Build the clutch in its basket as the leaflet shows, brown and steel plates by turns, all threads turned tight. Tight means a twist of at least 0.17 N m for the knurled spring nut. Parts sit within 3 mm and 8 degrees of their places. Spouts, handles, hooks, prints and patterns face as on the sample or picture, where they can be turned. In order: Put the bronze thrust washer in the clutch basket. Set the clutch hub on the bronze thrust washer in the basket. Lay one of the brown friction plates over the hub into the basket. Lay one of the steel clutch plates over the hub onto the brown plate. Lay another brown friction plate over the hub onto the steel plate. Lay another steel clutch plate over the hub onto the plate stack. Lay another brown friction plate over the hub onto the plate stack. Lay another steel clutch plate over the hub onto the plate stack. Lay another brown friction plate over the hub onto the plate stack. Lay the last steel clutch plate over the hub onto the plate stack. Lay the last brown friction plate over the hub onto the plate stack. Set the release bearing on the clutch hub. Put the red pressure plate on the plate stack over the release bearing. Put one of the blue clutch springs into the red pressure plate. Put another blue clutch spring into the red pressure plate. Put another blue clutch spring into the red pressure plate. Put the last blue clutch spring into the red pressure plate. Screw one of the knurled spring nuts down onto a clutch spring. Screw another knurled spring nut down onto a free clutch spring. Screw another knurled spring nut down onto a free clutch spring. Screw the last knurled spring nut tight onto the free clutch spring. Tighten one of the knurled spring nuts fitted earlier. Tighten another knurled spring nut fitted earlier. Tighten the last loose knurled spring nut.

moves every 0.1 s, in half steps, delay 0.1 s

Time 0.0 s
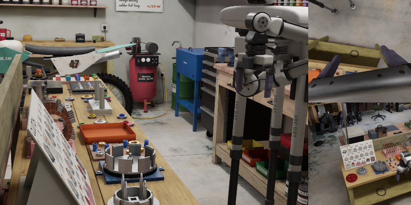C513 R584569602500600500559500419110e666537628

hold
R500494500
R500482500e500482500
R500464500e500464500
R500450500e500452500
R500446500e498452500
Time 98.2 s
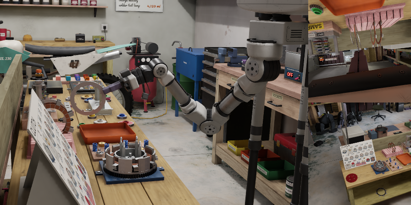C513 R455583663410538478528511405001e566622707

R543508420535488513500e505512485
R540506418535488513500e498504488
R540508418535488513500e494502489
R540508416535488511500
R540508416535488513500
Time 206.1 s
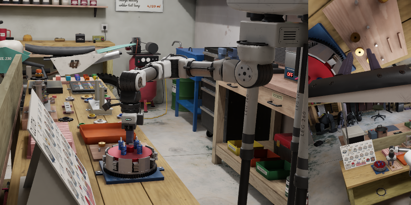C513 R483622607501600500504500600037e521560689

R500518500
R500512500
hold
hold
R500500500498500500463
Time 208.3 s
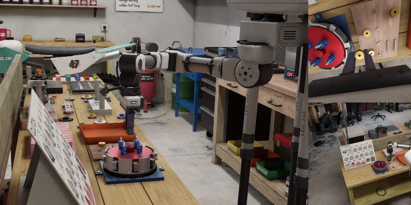C513 R482605600501600500472501596023e517552684

R497476433500462500500
R495474434500460500500
R495474434500460500500
R497474433500460500500e473482440
R497476433500462500500
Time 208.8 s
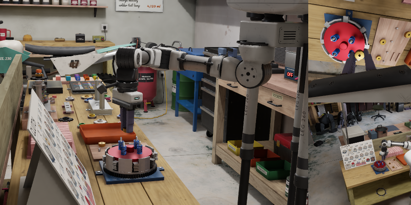C513 R481598583501600500441500580023e508549669

R497476435500462500500
R496480440498462500500
R497488447498462500500
R499508464500466502500
R498524480500472502500
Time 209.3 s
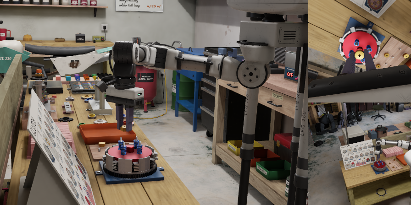C513 R480593568501600500417501556023e503546655

R499528494500480500500e500508498
R500520498500488498500
R500510500500494500500
hold
hold
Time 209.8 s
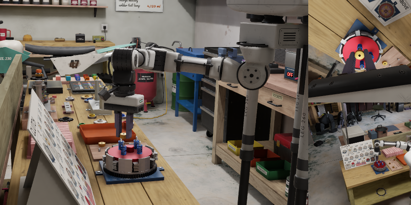C513 R480598565501600501409500542023e502548652

hold
hold
R500502502
R500506502
R500514502
R500518500
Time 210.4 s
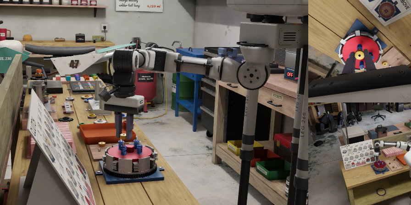C513 R480599565500600500409500542023e502549653

R500520500
R500520500
R500516502
R500510500
R500504500
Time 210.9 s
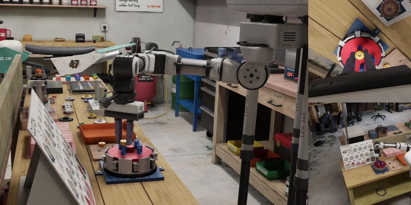C513 R480603565501600500409501542023e502551653

hold
hold
R500504500500546500500e500498500
R500504500500592500500
R500504500500616500500e500494500
R500504500500618500500
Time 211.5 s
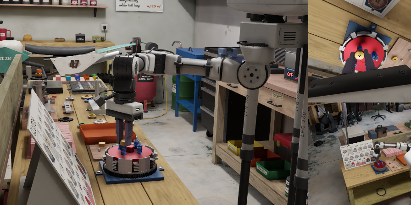C513 R480603565501600500432500573023e502551653

R500504500500620500500e500492498
R500504500502620500500e502490500
R500504500500620500500
R500504502500620498500e500496498
R500504502500620498500
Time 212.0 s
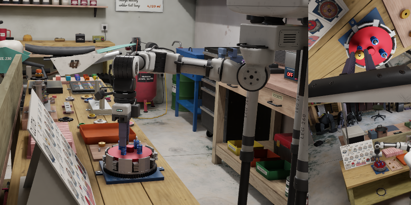C513 R480603565500600500529500596023e502550653

R500504502500618500500e500490498
R500504502502618500500e502486502
R500504500502618498500
R500504502500620498500e500494498
R500504502500618500500e500492498
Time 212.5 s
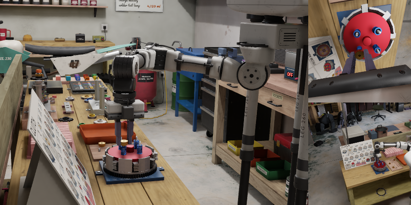C513 R480603565500600500597500524023e502547653

R500504502502618500500e502486502
R500504502502618498500
R500504502502620498500e502486500
R500504502500620498500
R500504502500618500500
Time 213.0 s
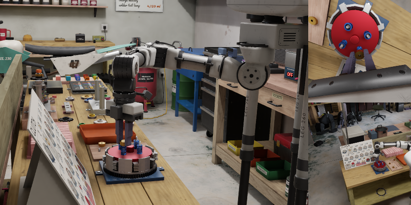C513 R480604565500600500570500429023e503544653

R500504502500618498500e502486500
R500504502500618498500
R500504502502620498500
R500504500502620498500e502486498
R500504500500618500500
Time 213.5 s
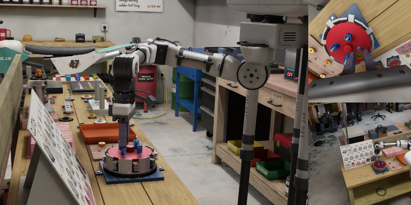C513 R480604565501600500475500403023e503541653

R500504500500618500500e504480497
R500504500500618500500
R500504500500620500500e504480497
R500504500500612498510
R500504500500572498508
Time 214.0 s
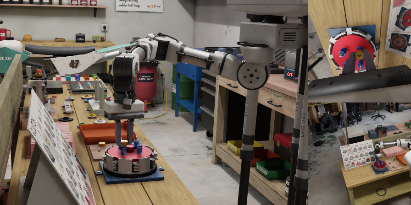C513 R480604565500600500404500472023e504537652

R500504500500530500500
hold
hold
hold
hold
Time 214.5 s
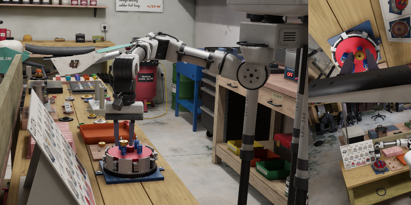C513 R480604565500600500400500494031e504536652

R500500500
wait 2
R500500500500454500500e500502498
R500500500500408500500
R500500500500382500500e496518501
R500500500500382500500
R500500500500382500500e496518499
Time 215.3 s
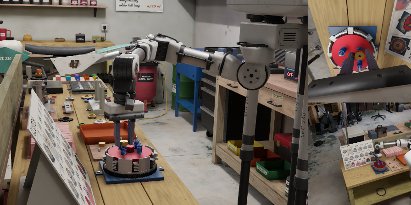C513 R480604565500600500416500446031e504538653

R500500500500382500500
R500500500500380500500e498512500
R500502500500380500500
R500500500500380500500e498514498
R500500500500382500500e498514498
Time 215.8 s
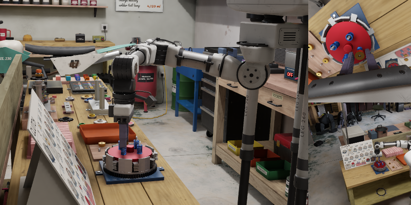C513 R480604565501600500504500400031e503542653

R500500500500382500500
R500500500500382500500e498512500
R500500500500380500500
R500500500498380500500e501504504
R500502500498380500500
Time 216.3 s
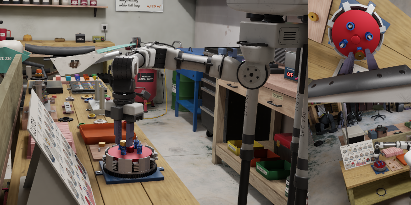C513 R480604565501600501588500452031e502546653

R500500500500382500500
R500500500500382502500e500506500
R500500500500382500500
R500500502500380500500e500504502
R500500500500380500500
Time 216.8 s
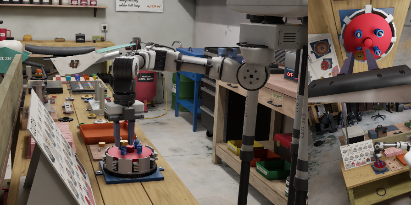C513 R480604565501600500586499551031e502548653

R500500500498382500500e498510498
R500500500498382500500
R500500500500382502500e500502502
R500502500500380502500
R500500500500380500500e500504498
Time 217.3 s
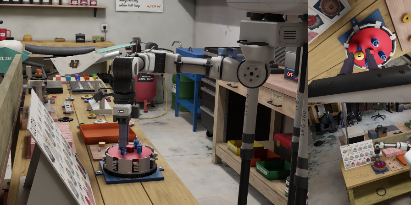C513 R480604566501600500500500600031e502550653

R500498500500382500500
R500500500500382500500e500500500
R500500500500388500500
R500500500500426500500
hold
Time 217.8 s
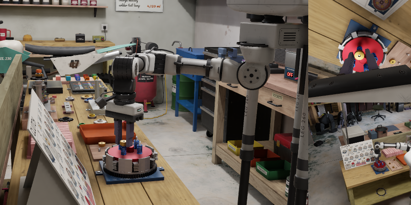C513 R480604566501600501415500552031e502551653

hold
R500502500500500500469
hold
hold
hold
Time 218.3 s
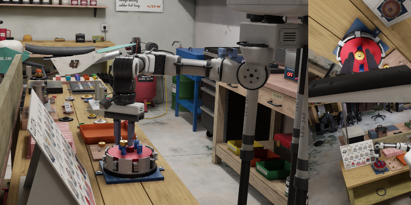C513 R480604565500600501408500540031e502552653

hold
hold
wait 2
R500500500500546500500e500496498
R500500500500592500500
R500500500500618500500e500494500
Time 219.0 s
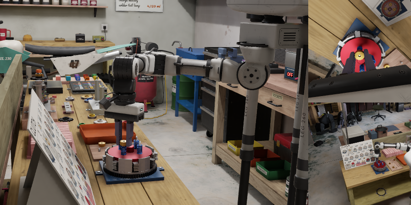C513 R480604565501600501413500549023e502552653

R500500500500618500500e500492498
R498500500500618500500
R498500500500618500500e500494498
R498500500500620500500e503486504
R500500500500620500500
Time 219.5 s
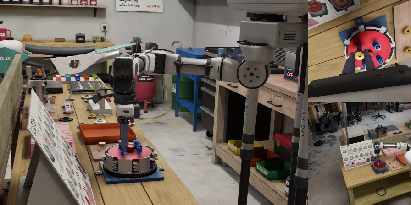C513 R480604565500600500496500600023e502551653

R498500500500620500500
R498500502500618500500e500492502
R498500502500618500500
R500500502500620500500e500488502
R500500502500620498500e502484502
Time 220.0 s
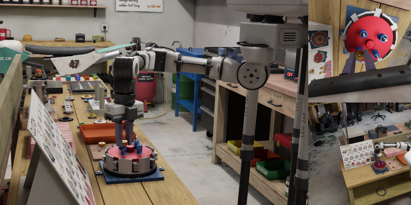C513 R480604565500600500584500554023e502548653

R500500502500618498500
R500500502502618500500
R500500502502620500500e500492498
R500500502502620498500e502482502
R500500502500620498500
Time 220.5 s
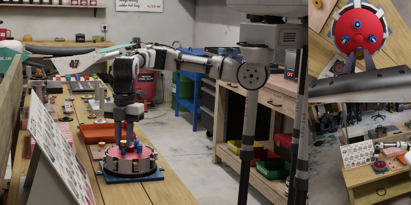C513 R480604565500600500589500455023e503546653

R500500502500618498500
R500500502500618498500e502486502
R502500502500618498500
R502500502500620500500
R502500502500620500500e502486498
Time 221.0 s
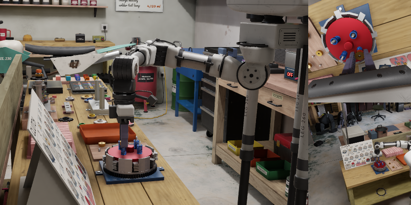C513 R480604565500600500507500400023e503542653

R502500500500620498500
R502500500500618498500e504478499
R502500500500618498500
R500500500500618500500
R500500500500612500510e504480497
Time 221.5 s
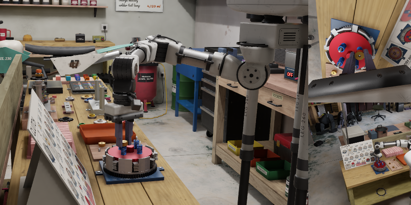C513 R480604565501600500417500444023e504538653

R500500500500574500508
hold
hold
hold
hold
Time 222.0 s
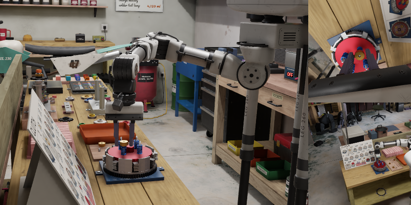C513 R480605565500600500400500494031e504536652

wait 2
R500500500500454500500
R500500500500408500500e496518501
R500500500500384500500
R500500500500382500500e496518501
R500500500500382500500
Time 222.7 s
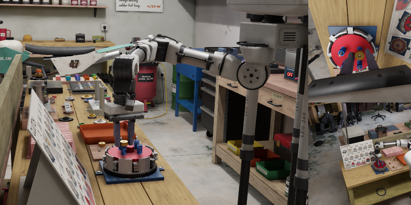C513 R480604565500600500416500446031e504539653

R500500500500382500500e498512500
R500500500500382500500
R500500500500380500500e498514498
R500500500500380500500
R500500500500382500500e498512498
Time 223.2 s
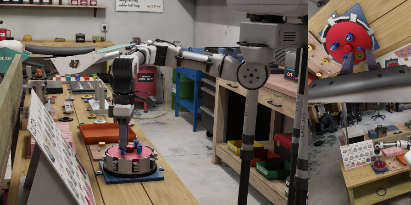C513 R480604565501600500503500400031e503543653

R500500500500382500500
R500500500500382500500e500504502
R500500500500380500500
R500500500500380500500e501506504
R500500500498382500500
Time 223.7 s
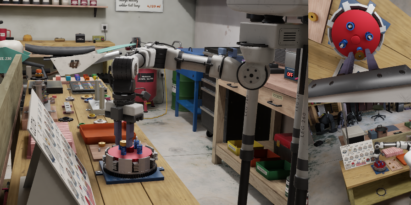C513 R480604565501600501588500452031e503546653

R500500500498382500500e498512500
R500500500500382500500
R500500500500380502500e500502500
R500502500500380502500
R500500500500382500500e500506500
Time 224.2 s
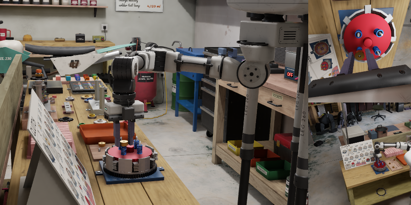C513 R480604565501600500586499551031e502548653

R500498500500382500500
R500500500500382500500e500504502
R500502500500380500500
R500500500500380500500e500504502
R500500500500382500500
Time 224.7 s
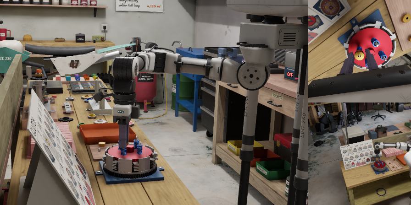C513 R480604565501600501500499600031e502550653

R500500500498382500500e501502504
R500500500498382500500
R500500500500388500500
R500500500500426500500
hold
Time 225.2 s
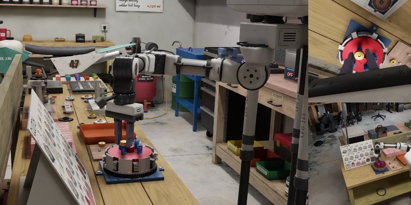C513 R480604566501600500415500552031e502552653

hold
R500500500500500500469
hold
hold
hold
hold
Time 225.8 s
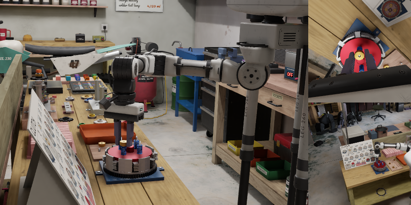C513 R480604565501600500408501540024e502553653

hold
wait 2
R500500500500546500500e500492498
R500500500500592500500
R500500500502618500500e500490498
R500500500502618500500
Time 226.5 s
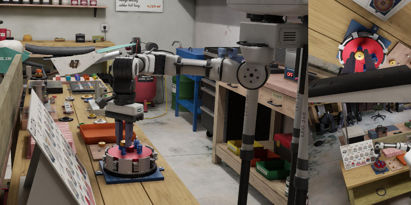C513 R480604565501600500425500566023e502552653

R500500500500618500500e500490498
R500500500500618500500
R500500502500620500500e502488502
R500500502500620500500
R500500502500620500500e502488502
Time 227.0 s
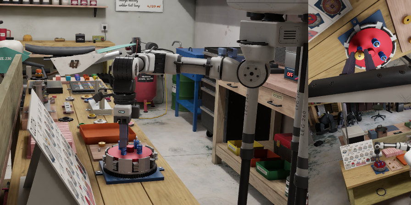C513 R480604565500600500518500598023e502550653

R500500500500618500500
R500500500500618498500e500490500
R500500502500618498500
R500500502500620498500e500490498
R500500502502620500500
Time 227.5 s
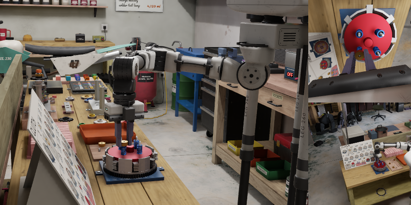C513 R480604565500600500594500535023e502548653

R500500502502620498500e502484500
R500500502502618498500
R500500502502618498500
R500500502502620498500e500492498
R500500502500620498500
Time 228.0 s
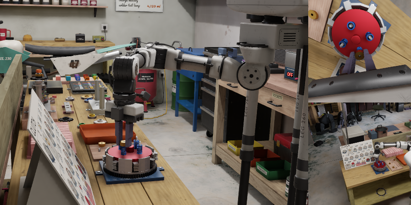C513 R480604565500600500578500437023e503546653

R500500502500618500500e502484500
R500500500500618500500
R500500500500620500500e502484498
R500500500500620500500e502484498
R500500502500618498500e504478501
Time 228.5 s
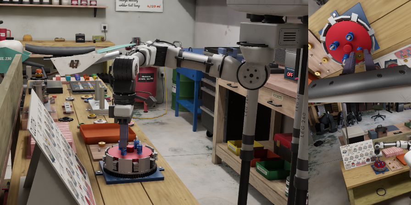C513 R480605565500600500485500401023e503542653

R500500500500618498500
R500500500500620500500
R500500500500620500500e504480497
R500500500502612500510
R500500500502572500508
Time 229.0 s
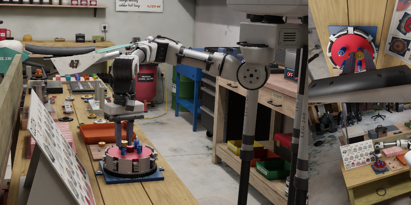C513 R480605565501600500407501463023e504538653

R500500500500530500500
hold
hold
hold
hold
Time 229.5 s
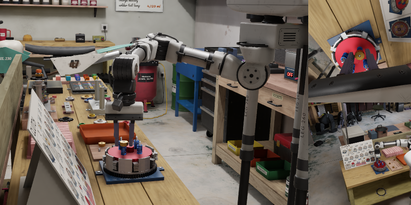C513 R480605565500600500400500494031e504536652

hold
R500500500500458500500
R500500500500418500500e498510502
R500500502500396500500
R500500502500394500500
R500500500500392500500e496518499
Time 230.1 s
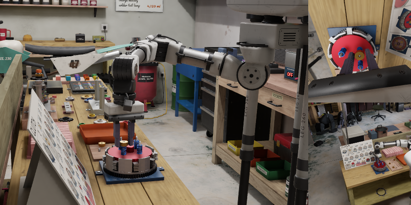C513 R480605565500600500413501451031e504538653

R500500500500400500500
R500500500500434500500
hold
hold
R500500500500500500469
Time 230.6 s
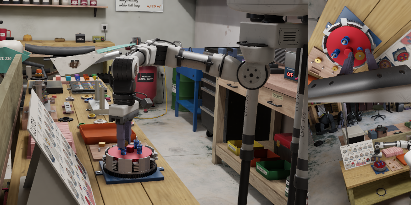C513 R480605566501600500462501408031e503542653

hold
hold
hold
hold
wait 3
R500500500500542500500e502488500
